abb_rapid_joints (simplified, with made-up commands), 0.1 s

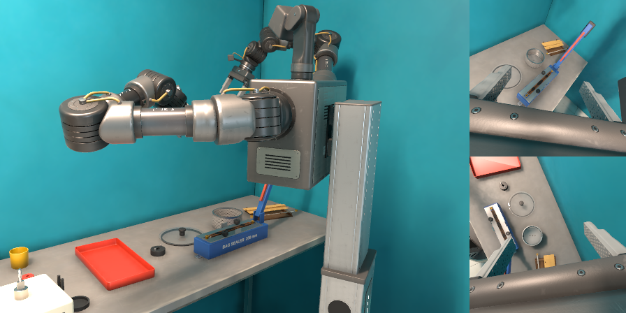R joints -8 125 25 111 -53 32 -99, 505 -411 565, 41 28 -87, 83 -50 23, 110. L joints 84 41 -64 142 -51 -6 -60, 397 25 468, 11 -86 -51, -96 -21 15, 110. Torso joints 834. Base. Camera -288 1141 656, 43 -88 -20, -89 -45 4
T_ROB_R: MoveAbsJ [-8.0,124.8,25.1,111.2,-53.1,32.4,-99.0], v10, fine, tool0;
T_ROB_R: g_MoveTo 110.0;
T_ROB_L: MoveAbsJ [84.4,41.2,-64.0,142.3,-50.8,-5.5,-60.0], v10, fine, tool0;
T_ROB_L: g_MoveTo 110.0;
Set_torso [834.4];
Set_base [0.0,0.0,0.0];

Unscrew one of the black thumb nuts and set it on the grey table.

T_ROB_R: MoveAbsJ [-10.3,125.8,25.5,109.6,-51.9,32.4,-99.1], v150, fine, tool0;
T_ROB_L: MoveAbsJ [83.5,41.4,-64.1,140.3,-50.5,-4.5,-62.1], v150, fine, tool0;
Set_base [-1.4,0.0,-0.1];
